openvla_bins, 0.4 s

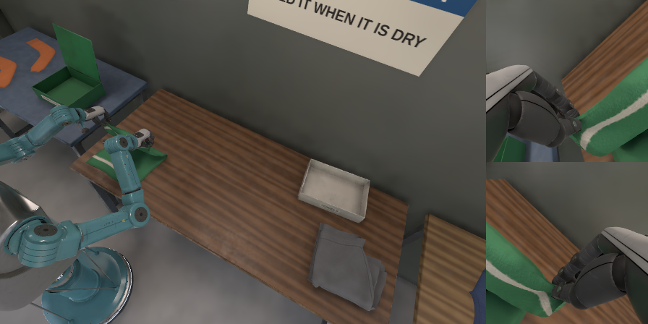R -444 -82 1232, 2 39 92, 48 -81 33, 0, tips 15 39 124, 21 50 126, 4 49 125. L -666 -190 1282, 2 39 92, -47 81 -33, 0, tips 18 -44 122, 21 -58 126, 3 -51 123. Base. Camera 1166, 10 -57 -81

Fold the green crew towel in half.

128 128 128 128 128 128 0 128 128 128 128 128 128 128 128 128 128 128 128 128 128 128 0 128 128 128 128 128 128 128 128 128 76 128 128
